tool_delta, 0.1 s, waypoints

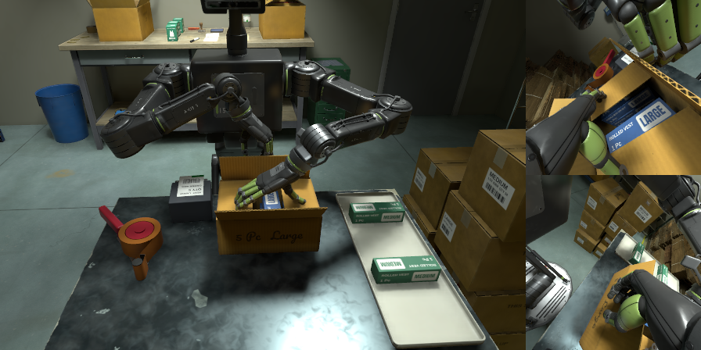R -30 507 920, -21 98 -2, 98 21 5, 20, tips 15 29 124, 21 65 126, 4 64 126, -12 65 122, -26 67 109. L 18 568 761, -2 100 -1, 100 2 5, 96, tips 15 37 106, 21 -130 107, 4 -131 108, -12 -131 104, -31 -125 83. Base. Camera 680, 0 53 85, 100 0 0

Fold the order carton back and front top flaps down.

R452506526t499501500i499501501m500500500l499500500 L500504504500500500500t501499501i500500499m500504502r500500500l500500500 B500500500
